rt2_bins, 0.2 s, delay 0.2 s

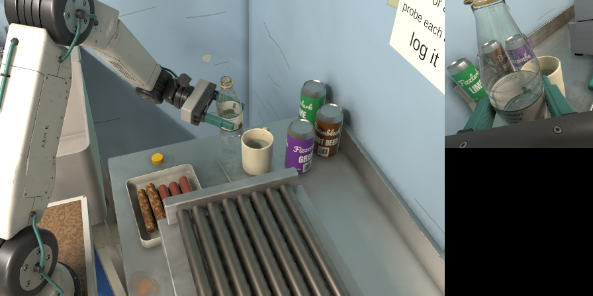R 742 283 116, 78 -59 -20, -62 -77 -14, 58. Camera 499 -582 846, 17 71 -68, 96 -27 -4

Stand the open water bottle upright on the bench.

0 127 127 121 123 132 123 133
